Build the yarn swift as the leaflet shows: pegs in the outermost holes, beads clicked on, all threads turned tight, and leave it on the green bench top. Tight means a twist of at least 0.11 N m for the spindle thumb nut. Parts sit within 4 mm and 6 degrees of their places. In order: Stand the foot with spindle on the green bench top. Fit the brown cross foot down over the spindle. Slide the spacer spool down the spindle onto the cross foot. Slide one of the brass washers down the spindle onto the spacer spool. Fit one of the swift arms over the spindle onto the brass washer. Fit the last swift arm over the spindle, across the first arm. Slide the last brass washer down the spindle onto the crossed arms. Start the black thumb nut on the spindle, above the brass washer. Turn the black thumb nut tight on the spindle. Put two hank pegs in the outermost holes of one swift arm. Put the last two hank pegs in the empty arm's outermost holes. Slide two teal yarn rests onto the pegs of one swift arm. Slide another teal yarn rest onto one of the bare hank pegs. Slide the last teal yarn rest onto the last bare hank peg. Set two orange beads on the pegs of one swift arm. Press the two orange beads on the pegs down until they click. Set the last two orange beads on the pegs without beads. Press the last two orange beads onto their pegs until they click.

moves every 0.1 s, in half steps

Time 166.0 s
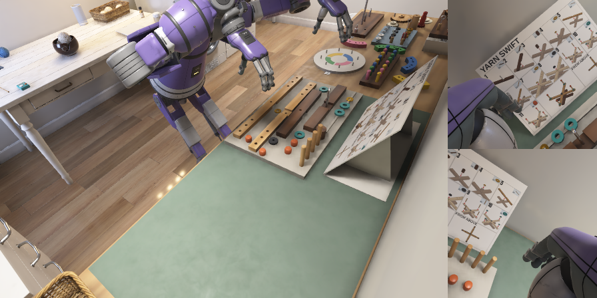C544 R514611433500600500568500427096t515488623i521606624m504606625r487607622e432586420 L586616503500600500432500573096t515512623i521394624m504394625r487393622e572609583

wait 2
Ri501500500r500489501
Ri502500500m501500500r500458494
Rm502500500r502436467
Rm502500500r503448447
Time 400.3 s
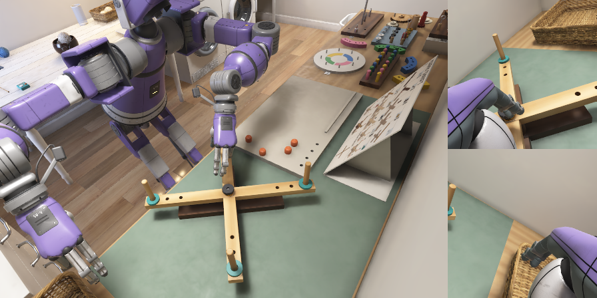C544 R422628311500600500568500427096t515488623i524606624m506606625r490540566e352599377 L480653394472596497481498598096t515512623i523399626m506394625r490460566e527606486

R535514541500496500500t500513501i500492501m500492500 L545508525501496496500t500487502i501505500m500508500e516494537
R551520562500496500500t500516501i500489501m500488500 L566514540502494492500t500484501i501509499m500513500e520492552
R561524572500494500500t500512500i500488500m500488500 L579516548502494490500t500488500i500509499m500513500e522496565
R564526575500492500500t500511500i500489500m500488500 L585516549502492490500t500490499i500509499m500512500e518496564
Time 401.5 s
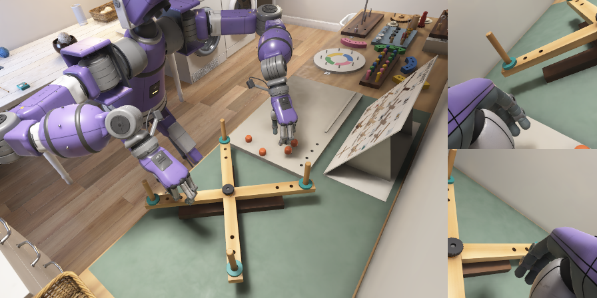C544 R462644359500600500578500438040t515520624i524574625m506575625r490540566e366598370 L534664425494600498465500594040t515481624i524426625m506426625r490460566e533605522

R568528578500494500500t500502500i500498500m500499500r500501500e574490474 L585518549502494490500t501494499i500503500m500504499r500500497
R568526578500494500500t500505500i500497500m500497500r500500498e580494476 L571514539502494490500t500499500i500501500m500501500r500500501
R566528577500492500500t500501500i501500500m500499500r500500499e585500479 L551510529i500500501m500499500r500500501
R566528577500492500500i500501500r500499500e594502485 L527506515501498496500i500499500
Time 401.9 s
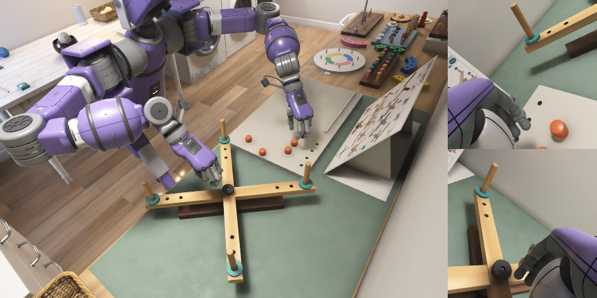C544 R477651376500600500581500442035t515522624i524572625m506573625r490540565e383597364 L548667433499600500462500593037t515479624i524427626m506428625r490460566e533606529

R566526577500494500500t500498500i500501500m500501500e599504491 Li500499500
R566526575500494498500r500500501e596506496
R566530577500492500500t500499500e604512504
R567526580500492500500e602512510
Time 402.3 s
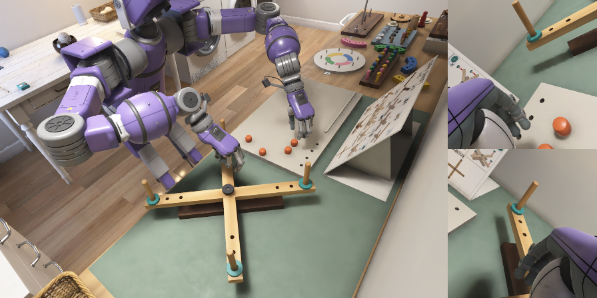C544 R492656393500600499584500446038t515521624i524573625m506573625r490540566e405599364 L549667433500600500462500592038t515480624i524427625m506427625r490460566e533606530

R566526577500494498500e600514520
R566528577500494498500e600516528
R566526575500492500500e595516533
R566528577500492500500e593520541
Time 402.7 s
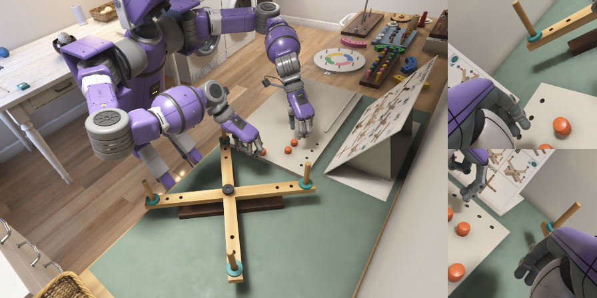C544 R506662410500600500587500451038t515520624i524573625m506573625r490540566e427602369 L549667433500600500462500592038t515480624i524427625m506427625r490460566e533606529

R563524573500494498500e581520542
R551522562500494498500e566518540
R540516549e551512535
R521508525500498500500e523506516
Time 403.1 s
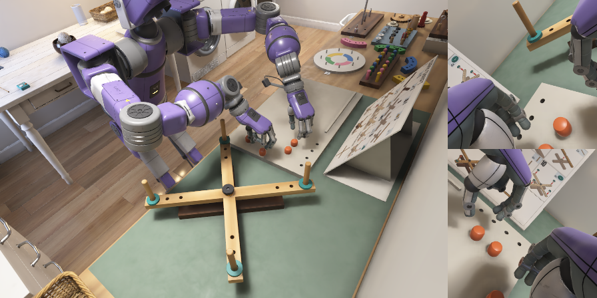C544 R516666422500600500589500453038t515520624i524573625m506573625r490540566e442605378 L549667433500600500462500592038t515480624i524427625m506427625r490460566e533605530

hold
hold
hold
R503516505 L494518499
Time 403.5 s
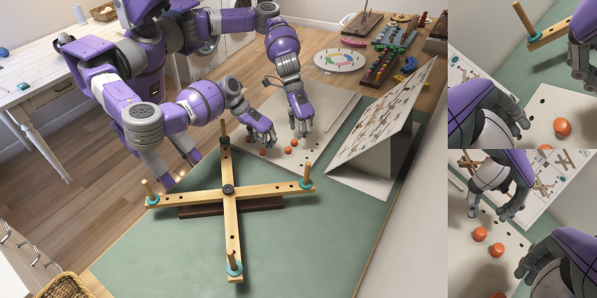C544 R517667423500600500589500454038t515520624i524573625m506573625r490540566e443606379 L549667433500600499462501592038t515480624i524427625m506427625r490460566e533605530

R506534510 L488534497502500500500
R506544510 L490542498
R503540505 L496540499
R501532502 L496534499
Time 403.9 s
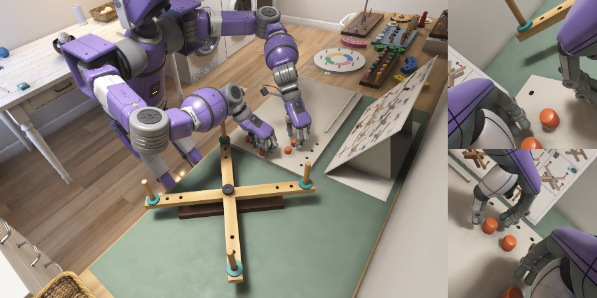C544 R517675424500600500589500454038t515520624i524573625m506573625r490540566e445611381 L547676433500600501462499592038t515480624i524427625m506427625r490460566e533609528

R500522500 L498522500
L500510500
hold
R500500500
Rt500503500i500498500m500498500 Lt500497500i500503500m500502500
Rt500508500i500492500m500492500 Lt500492500i500508500m500508500
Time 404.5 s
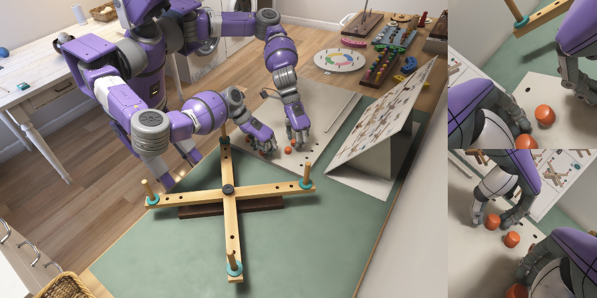C544 R518678424500600500589500454037t515521624i524573625m506573625r490540566e445613381 L547678433500600500462500592037t515479624i524427625m506427625r490460566e532611528

Rt500512500i500488500m500488500 Lt500488500i500512500m500511500
Rt500505500i500494500m500495500 Lt500495500i500505500m500505500
Rt500505499m500498499r500500499 Lt500495499i500503499m500502499r500500499
Rt501509497i499497498m500497498r500500497 Lt501491497i499503498m500503498r500500497
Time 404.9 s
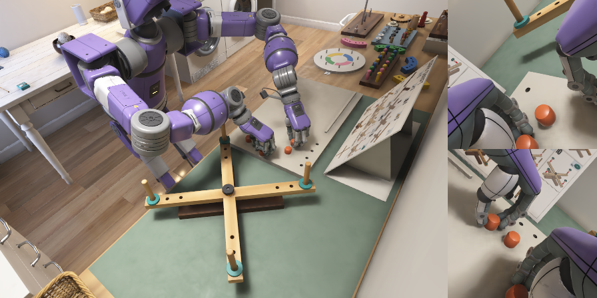C544 R518678424500600500589500454021t515529625i524564626m506565625r490540566e445613381 L547678433500600500462500592021t515472625i524436626m506435625r490460566e532611528

Rt501514496i499494498m500494498 Lt501486496i499506498m500506498
Rt501512497i499493498r500500497 Lr500500497
Rr500500497 Lt501489497i499507498r500500497
Rm500494498 Lm500506498
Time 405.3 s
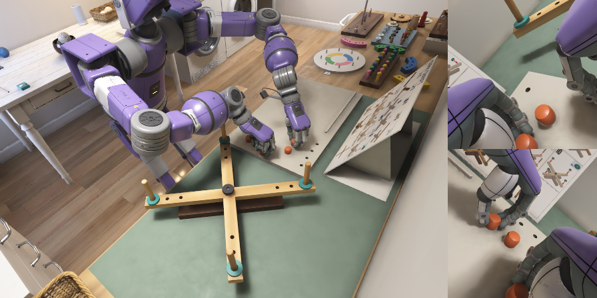C544 R518678424500600500589500454018t515531624i524564625m506564625r490540562e445613381 L547678433500600500462500592018t515469624i524436625m506435625r490460562e532611528

Rr500500497 Lr500500497
R500496500r500501497 L500498500i499506499r500499497
R500476500500498500500e499480496 L500480500
R497456495500494500500e493466488 L501458496500498500500r500499497
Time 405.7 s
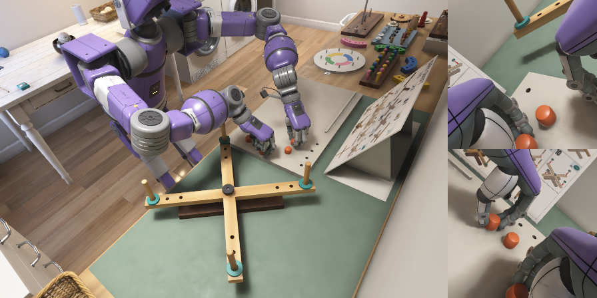C544 R518675424500600500589500454018t515531624i524564625m507564625r490541558e445611381 L547676433500600500462500592018t515469624i524436625m506435625r490459559e532610528

R480446473500490500500t500511497r500501498e464462469 L500442473500496500500
R460446443500484500500e432462451 L496432448500494500500
R447450422500482500500e407460443 L495430427500494498500r500499499
R440458416502482500500r500501499e395466448 L493436418500492498500
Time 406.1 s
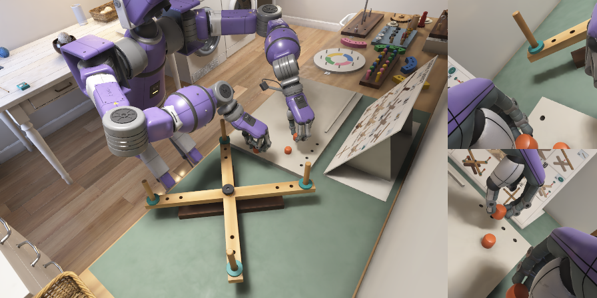C544 R512665416501600500593499462018t515531624i524564625m507564625r490542557e432603371 L547664425500600500459500591018t515469624i524437625m506435625r490458557e534605520

R441460418502482500500e389472457 L495438417500492500500
R440460416500480500500e385474466 L496438415500492500500
R435460419500480500500e382476476 L496440415500494498500
R430460422500482500500e382484486 L494440414500494498500
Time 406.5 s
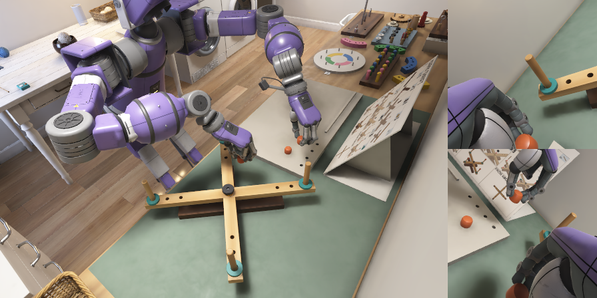C544 R497655396501600500597499478018t515531624i524564625m507564625r490543556e407597364 L545649405500600501453499588018t515469624i524437625m506435625r490457556e532599501

R426458429500482500500e387486498 L493438416500494498500
R419456434500480502500 L496436415499492498500
R413460444500480502500 L496442415500492500500
R411460452500480500500 L497444419500494498500
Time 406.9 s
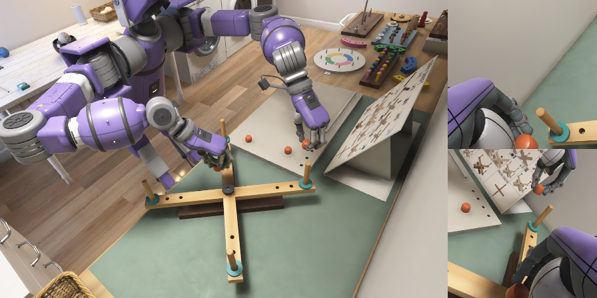C544 R479646382501600500600499492018t515531624i524564625m507564625r490543556e382595365 L544636386500600502448499586018t515469624i524437625m506435625r490457556e524592481

R407456459500480500500 L496450431499494498500
R403460469500480502500 L497464450
R399458474500480502500 L500480473
R398460478501480502500e418522542
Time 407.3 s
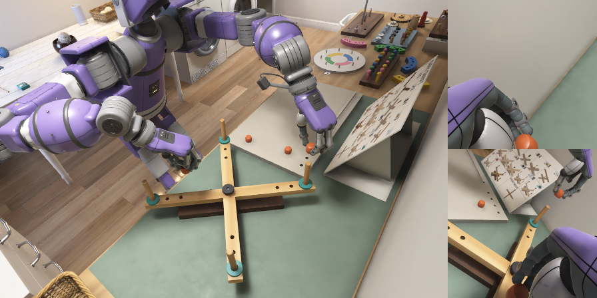C544 R459637374502600500600498506018t515531624i524564625m507564625r490543556e360597372 L543628375501600501446499584018t515469624i524437625m506435625r490457556e515589468

R396460477501480502500e426524544
R400460478500482502500e436522542
R416466482500484502500e454516536
R435476487501488502500e471514526
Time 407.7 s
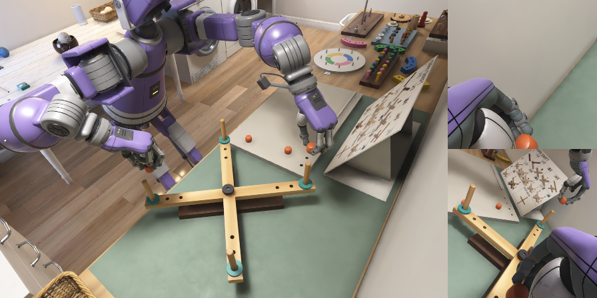C544 R440630370502600501598498518018t515531624i524564625m507564625r490543556e346602382 L543628375501600501446500584018t515469624i524437625m506435625r490457556e515590468

R465486492e487506513
R491496496500498502500e501502504
hold
hold
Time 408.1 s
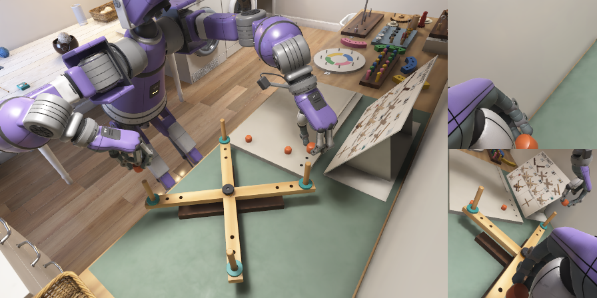C544 R434627369502600501598498522018t515531624i524564625m507564625r490543556e344603383 L544628375501600501446500584018t515469624i524437625m506435625r490457556e515589468

R499516498501500502500 L500516500
R499532496503500503500 L500530502t500489497
R501536494 L500536502500500502500
R501536496501500502500 L498534500e504510507
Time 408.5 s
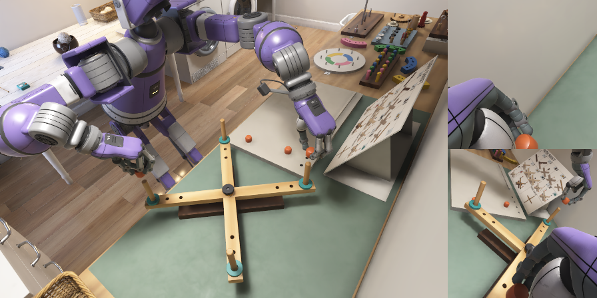C544 R433632368500600503598499522018t515531624i524564625m507564625r490543556e344603384 L544632375501600501446500584018t515469624i524437625m506435625r490457556e516592469

R500530498 L498530500498500501500
R500526500 L500526500
R500522502 L502522500
R500518500 L500518500
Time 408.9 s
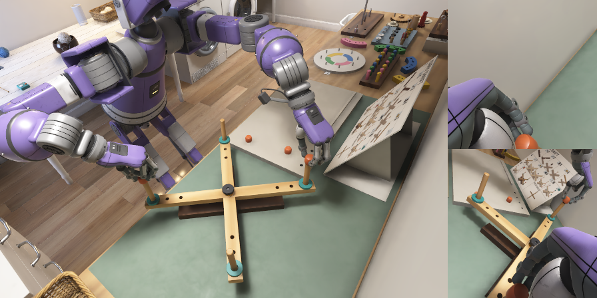C544 R433638368499600503598500522018t515531624i524564625m507564625r490543556e343603384 L543638375500600500446500584018t515469624i524437625m506435625r490457556e517594470

R500512500 L500512500
R500510500 L500510500
hold
hold
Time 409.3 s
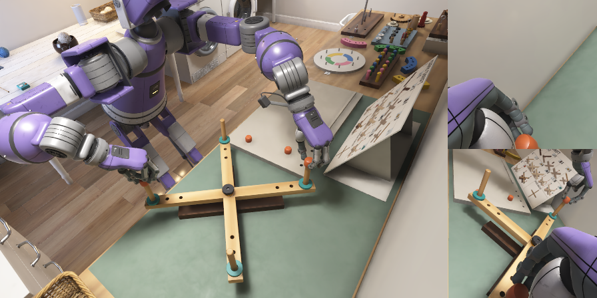C544 R433641368499600503598500522018t515531624i524564625m507564625r490543556e343603384 L543641375500600500446500584018t515469624i524437625m506435625r490457556e517595470

L500500500
hold
Rt500508498i499496499m499495498 Lt500492498i500505499m500505499
Rt500503499i500499499m500498499 Lt500497499i500502499m500502499
Rt500499500i500501500m500501500 Lt500501500i500499500m500499500
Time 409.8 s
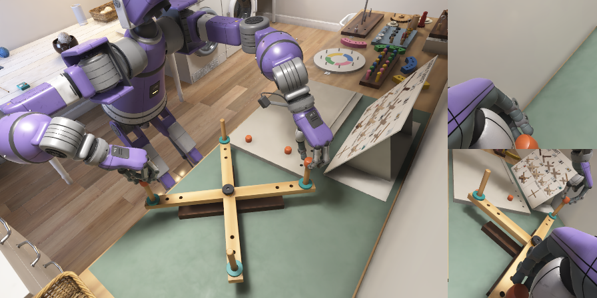C544 R433641368499600503598500522018t515531624i524564625m506564625r490543556e343603384 L543641375500600500446500584019t515470624i524437625m507435625r490457556e517595470

Rt500499500i500501500m501502500 Lt500501500i499498500
Rt500498500i500502500m500502500 Lt500501500i500497500m500498500
Rt500498500i500503500m500503500 Lt500502500i500497500m500497500
Rt500494500i500506500m500505500r500499502 Lt500506500i500494500m500494500r500501501
